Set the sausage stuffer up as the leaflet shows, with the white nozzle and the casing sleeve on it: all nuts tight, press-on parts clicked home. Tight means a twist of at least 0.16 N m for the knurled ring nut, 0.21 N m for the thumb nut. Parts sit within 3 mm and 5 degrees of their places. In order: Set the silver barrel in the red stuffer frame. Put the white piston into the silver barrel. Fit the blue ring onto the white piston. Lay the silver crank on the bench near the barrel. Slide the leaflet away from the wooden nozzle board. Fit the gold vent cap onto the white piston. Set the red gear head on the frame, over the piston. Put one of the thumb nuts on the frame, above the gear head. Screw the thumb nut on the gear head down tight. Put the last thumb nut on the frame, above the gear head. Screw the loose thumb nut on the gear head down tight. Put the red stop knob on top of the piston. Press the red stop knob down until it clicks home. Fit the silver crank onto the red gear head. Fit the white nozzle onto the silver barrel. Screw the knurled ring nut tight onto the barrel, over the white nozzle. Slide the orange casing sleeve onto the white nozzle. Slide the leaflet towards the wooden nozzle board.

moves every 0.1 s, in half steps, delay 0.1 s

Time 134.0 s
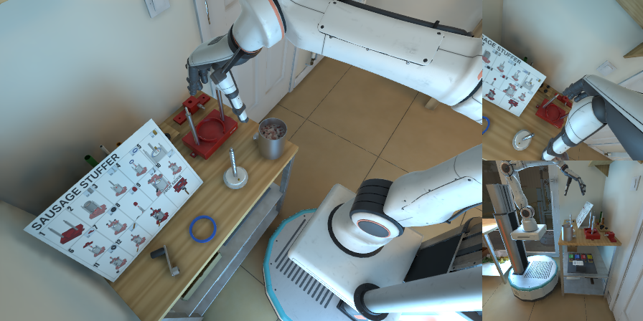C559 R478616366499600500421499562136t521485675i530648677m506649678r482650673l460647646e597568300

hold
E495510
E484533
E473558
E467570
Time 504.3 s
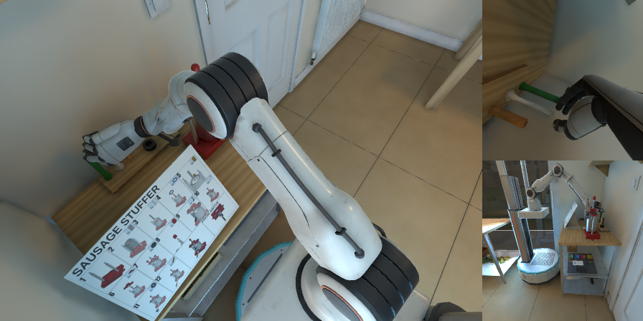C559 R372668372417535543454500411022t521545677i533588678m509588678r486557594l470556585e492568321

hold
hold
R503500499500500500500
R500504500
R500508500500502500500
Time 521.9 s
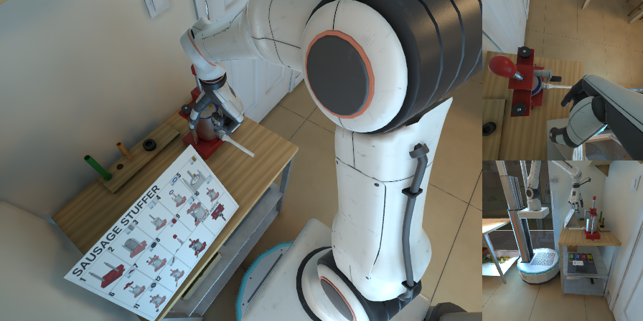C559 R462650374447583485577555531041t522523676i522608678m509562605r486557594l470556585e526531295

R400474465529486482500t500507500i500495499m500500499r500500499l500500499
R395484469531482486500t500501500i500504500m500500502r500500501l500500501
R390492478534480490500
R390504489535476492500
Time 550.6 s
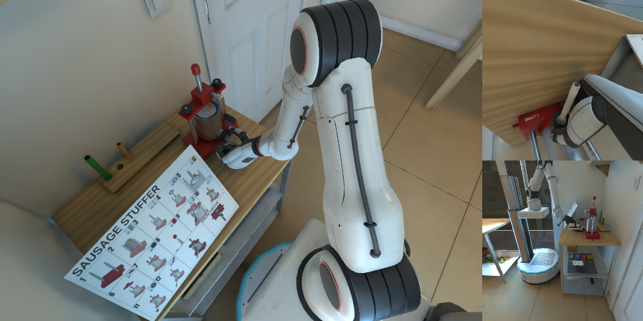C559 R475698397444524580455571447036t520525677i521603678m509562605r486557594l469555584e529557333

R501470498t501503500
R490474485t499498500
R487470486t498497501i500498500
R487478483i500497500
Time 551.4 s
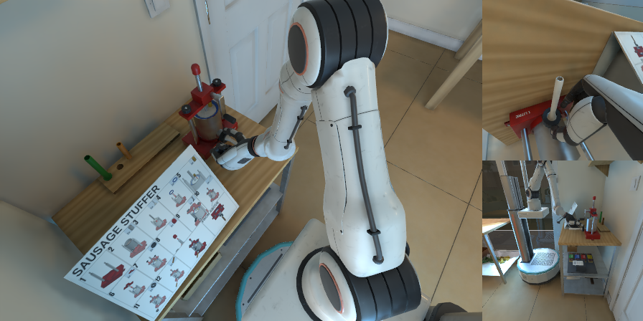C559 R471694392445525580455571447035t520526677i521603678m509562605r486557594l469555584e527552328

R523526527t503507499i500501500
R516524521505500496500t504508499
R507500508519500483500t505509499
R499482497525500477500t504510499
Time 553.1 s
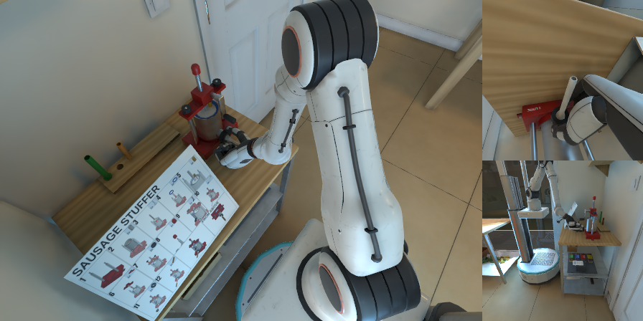C559 R474695397447520583463583457026t522533676i522598678m509562601r486557591l470556582e525553329

Rm500500496r500500496
Rm500500496r500501496l500501497
R501496498496500502500m500500496r500501496l500501497
R501496498490500508500m500500496r500501496l500501497
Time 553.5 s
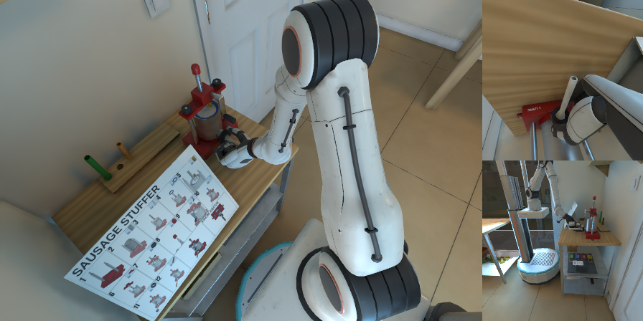C559 R474695397447520583463583457025t522534676i522598678m509562596r486558586l470557577e525553329

R501496498486500513500m500500496r500501496l500501497
R503496499482500515500
R503496499482498515500m500501497r499502498l500501498
R501496498482498515500
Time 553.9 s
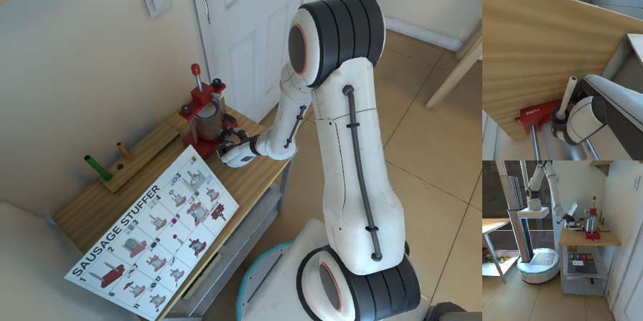C559 R474695397446524581457575449025t522534676i522598678m509562591r486559581l469559573e528553330

R501496498482500515500
R501496498482500515500t503535489m500501500r500501499
R503496499482498515500
R503496499483498513500
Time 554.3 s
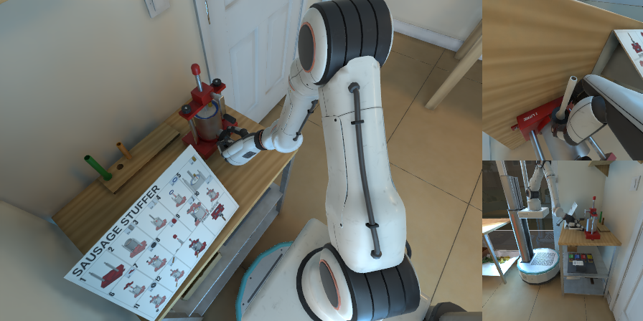C559 R474695397443529577450562439026t522534676i522598678m509564589r486560580l469559572e532555332

R503496499483500513500
R503496499482500515500
R503496499484500516500
R503496499484500516500
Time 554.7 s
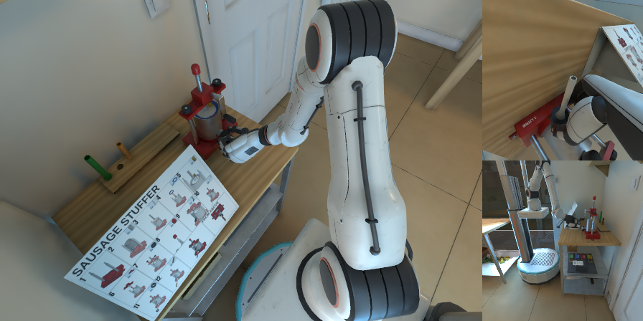C559 R474695397439533572444547432026t522534676i522598678m509564589r486561580l469559572e535558335

R503496499482500515500
R503496499482500515500
R503496499485498514500
R503496499485498514500
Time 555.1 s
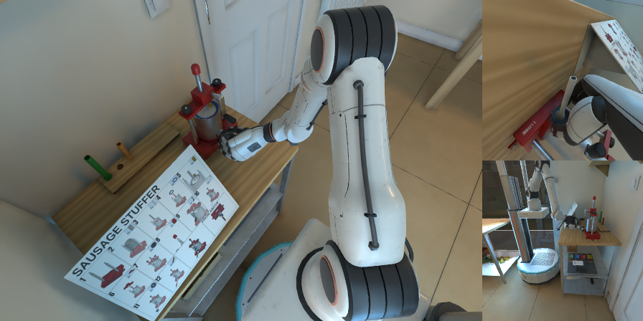C559 R474694397436536568440531426026t522534676i522598678m509564589r486561580l469559572e538562338

R501496498485500514500
R501496498489500510500
R501496498494500506500
R501496498494500506500
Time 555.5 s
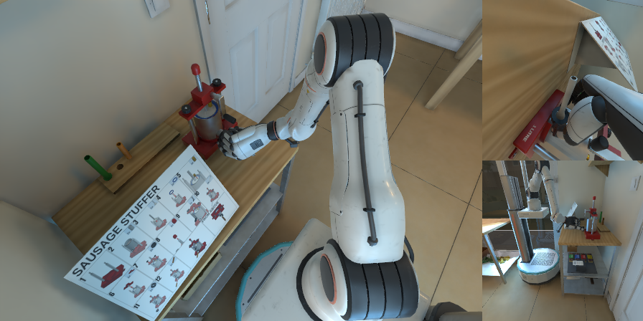C559 R474694397432537563438518423026t523534676i522598678m509564589r486561580l469559572e540566341

R501496498494500506500
R501496498494500506500
R501496498495500504500
R501496498495500504500
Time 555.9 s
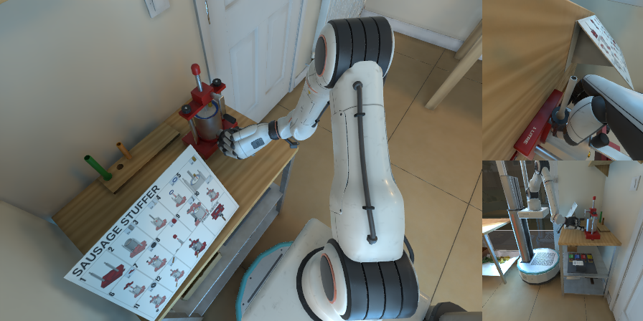C559 R474694397431537562438512423026t523534676i522598678m509564589r486561580l469559572e541568342

R501496498494500506500
R501496498494500506500
R501496498494500506500
R501496498495500504500
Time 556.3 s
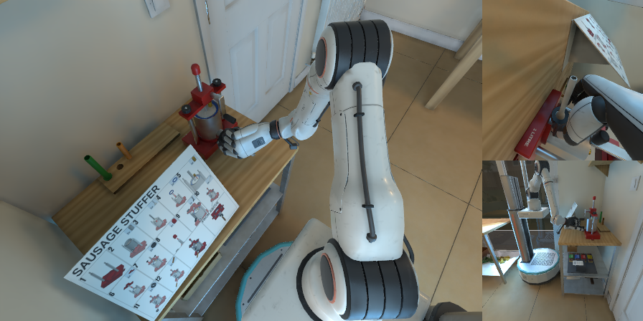C559 R475694397429537560437506422026t523534676i522598678m509564589r486561580l469559572e541570343

R501496498495500504500
hold
hold
Rt500522495i502477494
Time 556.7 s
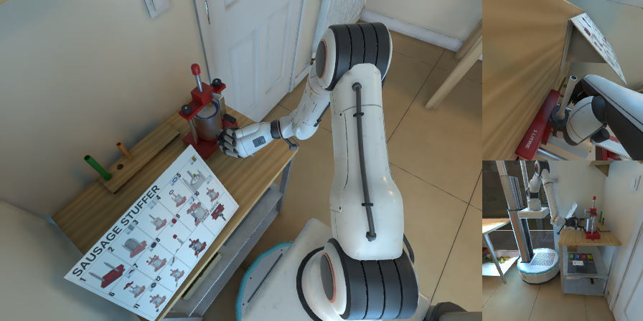C559 R475694397428538558437501422026t523534676i522598678m509564589r486561580l469559572e542571344

Rt500504499i500496499
Rt500499500i500501500
Rt500499500i501501500
Rt500499500i501501500
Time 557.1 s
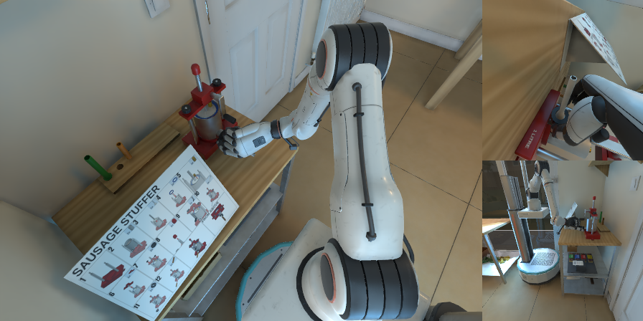C559 R475694397428538558437501422030t524531676i522600678m509564589r486561580l469559572e542571344

Rt499498500i500502500
Rt500497500i500502500
Rt500498500i500502500
Rt499500500m500499505r500498503l500499502
Ri499500500m500499508r500499505l501497508
R499500497507500495500i499500500m500499508r500499505l500498505
R499500497522500483500t499500500m499500508r500498509l501497505
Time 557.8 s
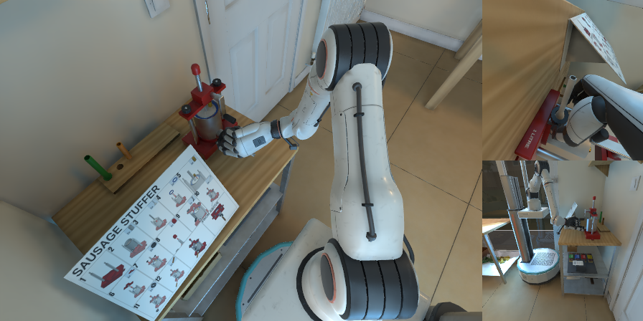C559 R475694397428537558437501422033t523529676i522603678m509563592r486559581l469559573e542571344

R499500495535500472500m499499507l501498504
R497498494541502469500m500498505r500499507l501498504
R499500495541502469500m500500503l501500503
R499500495541502469500m500500502
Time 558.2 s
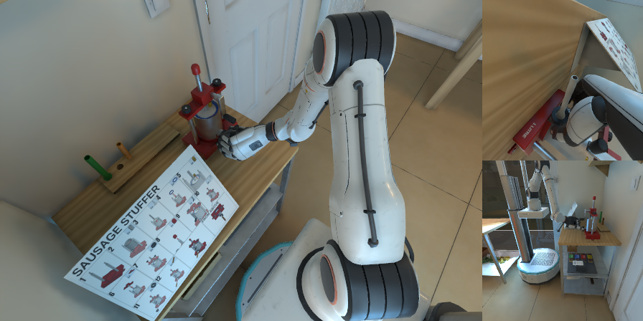C559 R474694397434534567439529426032t522529676i522603678m509561603r486557592l470555582e538563339

R500496496540502468500l500501502
R503490495540502468500
R503482495533502471500
R499474490517502482500
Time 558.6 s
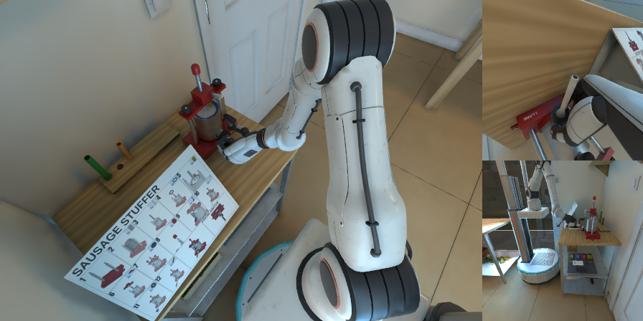C559 R475694397442527576448560439032t522529676i522604678m509561605r486557594l470555584e532555332

R491480483i500496499
R477508468i500494499
R476528470i500495499
R497526494i500499500
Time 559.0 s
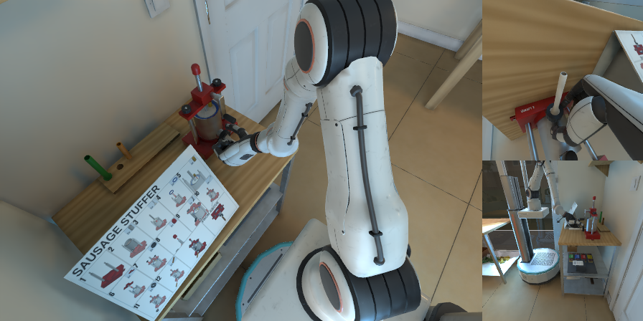C559 R472691394445524580454572447032t522529676i521603678m509561605r486557594l469555584e528551327

R517516519t500503500
R522524526i500501500
R520522525t503506500
R522500522t504507500
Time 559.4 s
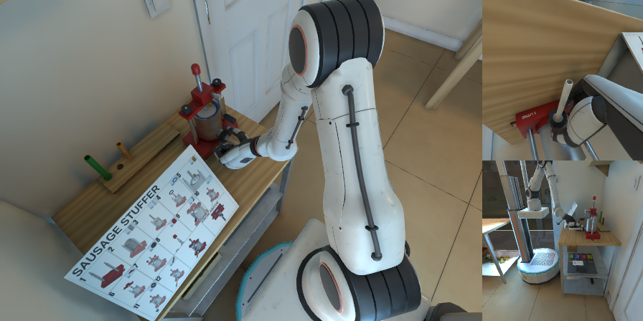C559 R473695395445524580454572448035t519526677i522603678m509561605r486557594l469555584e528555331

R516476516t503507499
R501470498t501501500
R488472484t499498500
R487468483i500496500
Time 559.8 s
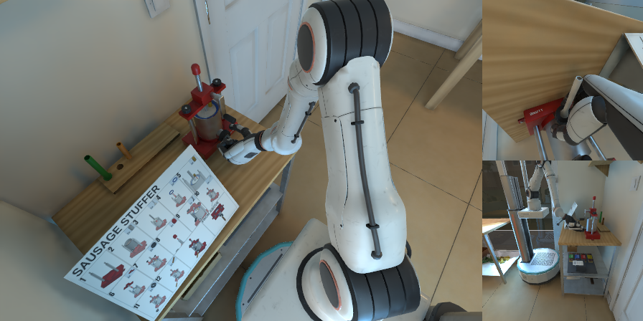C559 R476694398445525580455571447030t523532676i522607678m509561605r486557594l469555584e531554331

R487476483i499495500
R476508470i500493500
R476530470
R498526492i500499500
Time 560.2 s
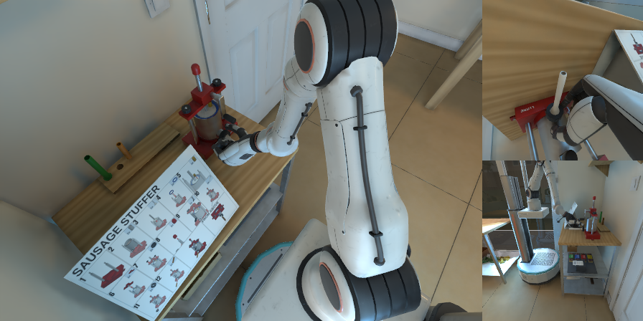C559 R472691394445524580454571447031t522530677i521603678m509561605r486557594l469555584e528551327

R519518518i500501500
R523524527t503504500
R517522522505498496500t506505500
R507500508518500485500t505506500
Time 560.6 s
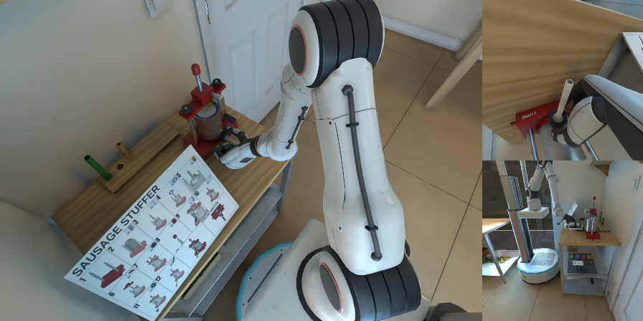C559 R473695395445524580454572448035t518526677i522603678m509561605r486557594l469555585e528555331

R501482498525500480500t504507500
R499482495515500486500t501505500
hold
Rt498499500
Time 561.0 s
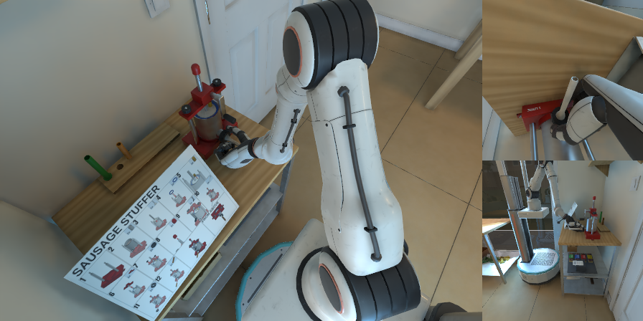C559 R474695397446519582462582457030t523531677i522603678m509561605r486557594l469555585e526554329

Rt498497500
hold
hold
Rt500506500i500495500
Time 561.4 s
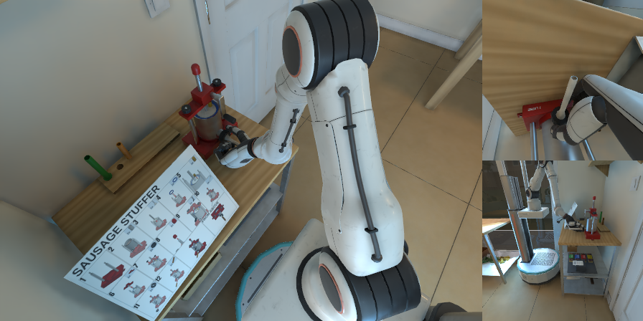C559 R474695397447519583463582457031t522530677i522603678m509561605r486557594l469555585e526553329

Ri500494500
Rt500506500i500494500
Rt500504499i500494499
Rt501518495i502481495m500500497r500500497l501500497
Rt502532491i504468490m500500495r500500496l501501496
Rt503537488i505463487r500500496
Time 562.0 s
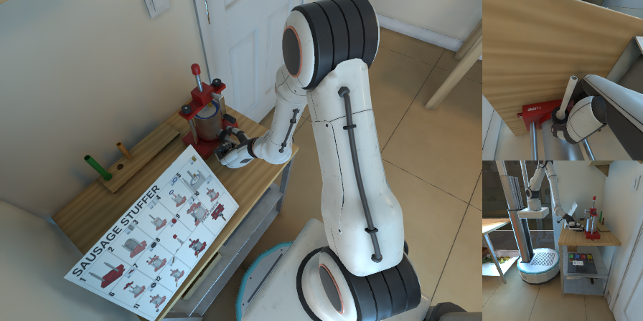C559 R474695397447519583463582457025t522535677i522599678m509561604r486557593l470555584e526553329

Rt503538488i505463487m500500495r500500496l501501496
Rm500500496r500500496
Rm500500496r500500496l501501497
Rm500500496r500501496l500501497
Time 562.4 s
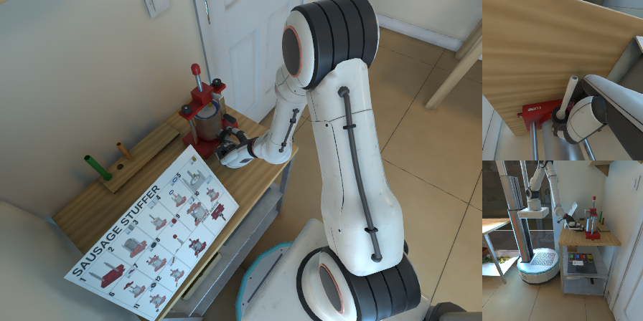C559 R474695397447519583463582457023t521536676i521598678m509561598r486557588l470557579e526553329

Rm500500496r499501496l500501497
Rm500500496r499501496l500501497
Rm500501497r499501497l500501497
hold
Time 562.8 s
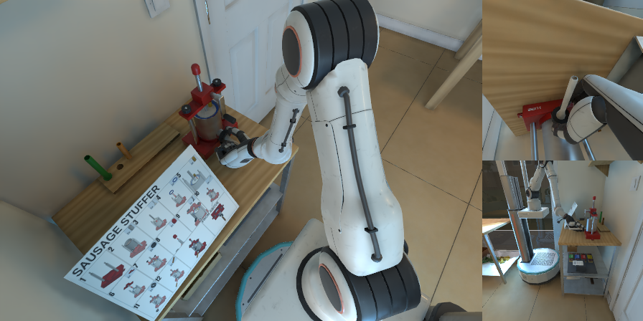C559 R474695397447519583463582457023t521536677i521598678m509562592r486558583l470558575e525553329

R500498496m500502498r500502498
hold
hold
R502496497493500508500r500502499
R502496497486500513500
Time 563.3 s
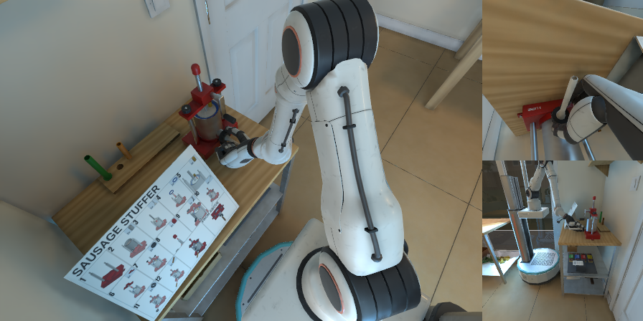C559 R474695397447519583463582457024t521535677i521598678m509564589r486560580l469559573e525553329

R503496499482500515500
R503494499482500515500
R501494498482500515500
R503494499482498515500
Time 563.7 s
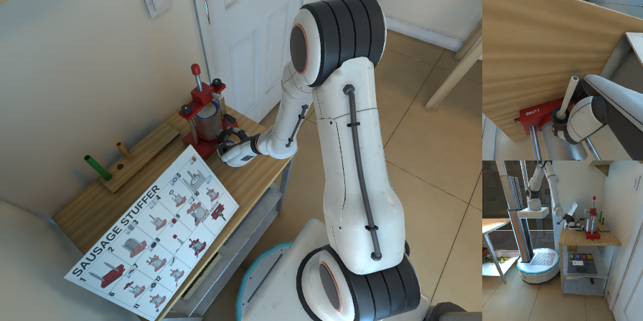C559 R474695397445524580455573448024t520536676i521598678m509564589r486561579l469559572e529554330

R503494499481498517500
R503496499482500515500
R501496498488500512500
R502494497492498509500
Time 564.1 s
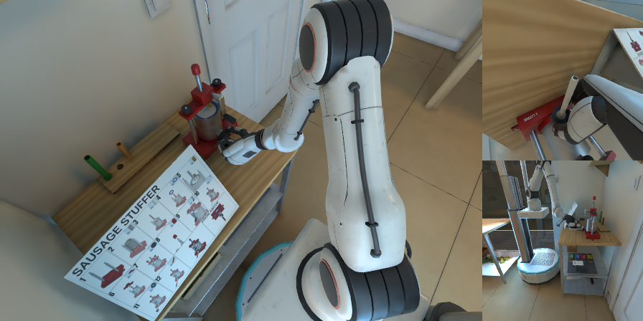C559 R474695397443529577448560439024t519536676i521599678m509564589r486561579l469559572e532556332

R501494498493498508500
R501498498504500498500
hold
Rt507537488
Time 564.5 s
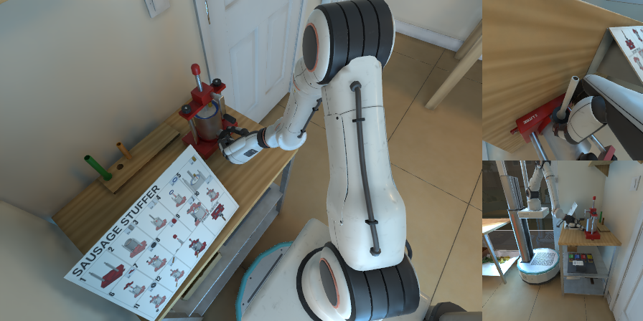C559 R475695397441529576446556437024t519536676i521599678m509564589r486561579l469559572e533556333

hold
hold
R501498498489500507500
R501496498479500516500
R503496499477500519500
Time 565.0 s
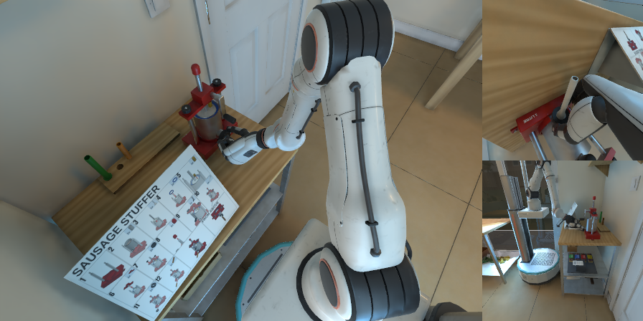C559 R474695397442530576447556437024t520536676i521598678m509564589r486561579l469559572e533556333

R503496499480500518500
R501496498487500511500
hold
Rt512537488
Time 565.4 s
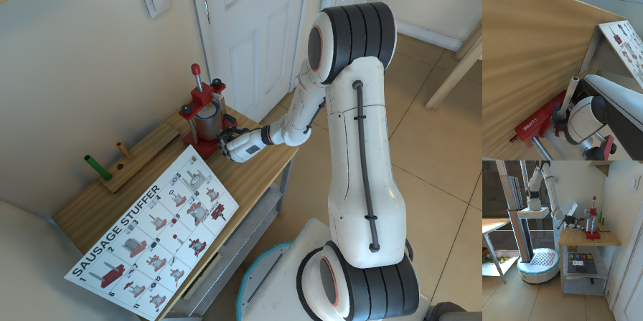C559 R475695397439533572441542431024t516536676i522599678m509564589r486561579l469559572e536559336

hold
Rt509528493i503471492
R499496497500498500500t503510498i501490498
R499496497503498499500t500499500i500501500
R499498497505500499500t500498500
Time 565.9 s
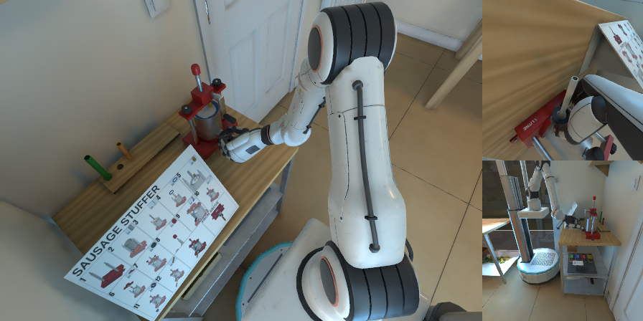C559 R475695397439533572441542431024t516536676i522599679m509564589r486561579l469559572e536559336

R500498496506500497500t499498500i499501500
R500498496506500494500t499498500i500501500
R503498495506500494500t500494500i500505500m500499502r500499502l500499502
R513492482t503493500i500507499m500499508r500500505l501497504
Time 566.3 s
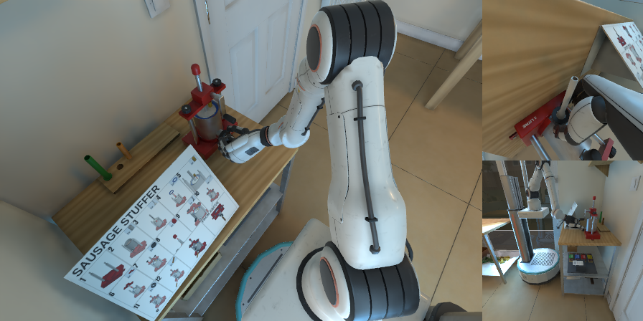C559 R475694397440531574443547433029t516533676i522602679m509564589r486561579l469559572e535558335

R525484468t504495500i499504499m500497510r500499506l501498507
R531480463i499500500m500499510r500495506l500499505
R530482464t502500500m500500507r500496506l500499503
R520490477i500499500m500501505r500499506l500500502
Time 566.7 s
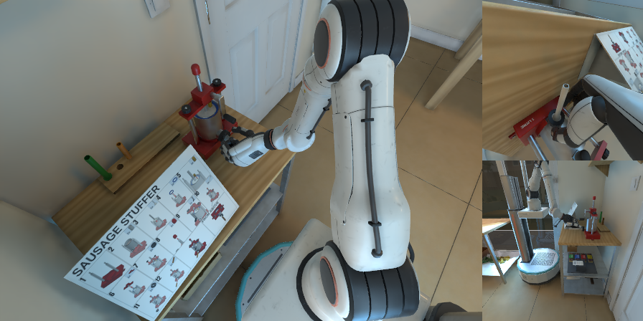C559 R479692392440531574443549434036t520527676i521607678m509561600r486559586l469556579e537554332

R507496492r500501505l501500502
Rm500500502r500500503l501500502
Rl501500502
Rl500500503
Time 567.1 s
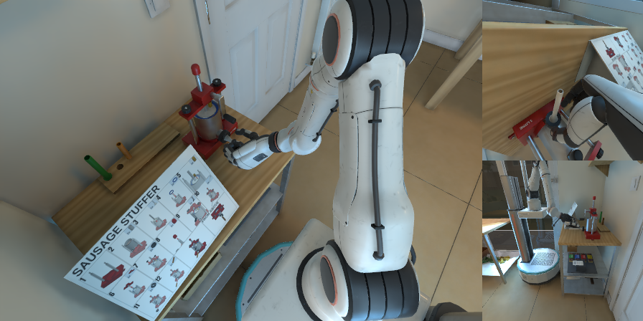C559 R482691389440531574443549434036t521527676i521606678m509562605r486557593l469556581e539553331

hold
hold
R500500500r500500501
hold
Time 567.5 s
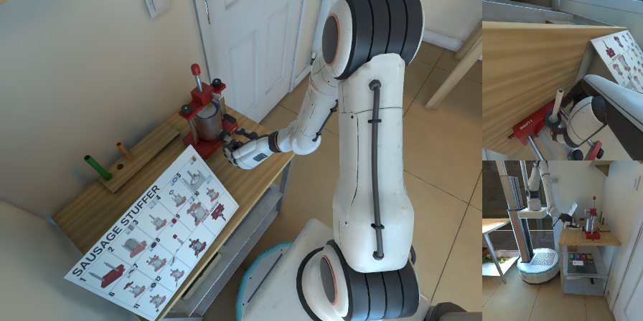C559 R481691389440531574443549434036t521527676i521606678m509562605r486557593l469556584e539553331

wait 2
Rt501498501i500502501m500500501
Rt500490502i501512502m499501514
Rt500475502i503525502m498513544
Rt500466499i507530500m497552565
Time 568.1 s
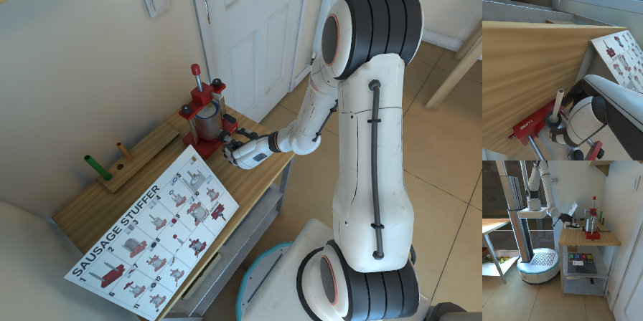C559 R481691389440531574443549434047t521520678i522615680m508561616r486557594l469556585e539553331

Rt501469497i510527497m500582552
Ri509516497m501560525
R501498498i505507498m503535502
Rm502513499
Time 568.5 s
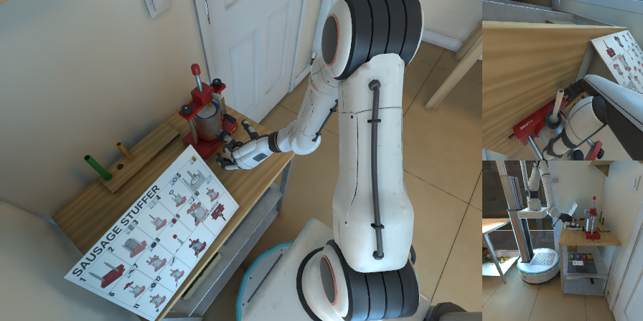C559 R481691389440531574443549434136t522485675i533647677m508638679r486557594l469556585e539553331

hold
Rm500503500
R503490499501498498500t500509502i500496501m500496500
R513468498502496497500t500515502i500491501m500490500
